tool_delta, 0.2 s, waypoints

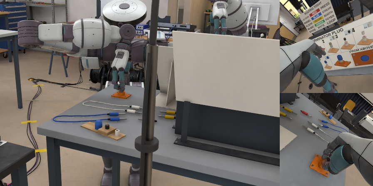R -71 461 1478, 3 100 5, -35 5 -94, 8, tips 22 44 153, 34 71 154, 9 74 154. L 368 227 1547, 0 100 -1, 0 1 100, 119, tips 22 14 152, 30 -130 154, 6 -130 154. Base. Camera 515, 1 32 95, 100 -3 0

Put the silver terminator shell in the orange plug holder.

R500499501496499500492t502524491i497488496m500489495 L500500500 B500500500
